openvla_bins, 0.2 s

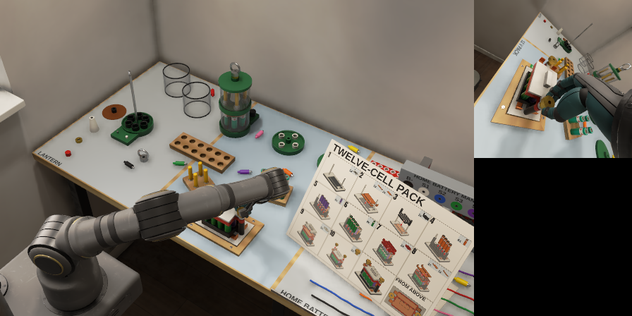R 14 139 1451, 0 72 69, -55 -58 60, 17, tips 11 24 104, 19 55 105, 6 53 105. Base. Camera 2029, 0 -72 -69

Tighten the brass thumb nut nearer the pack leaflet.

129 128 128 128 144 143 8 128 128 128 128 128 128 128 128 128 128 128 128
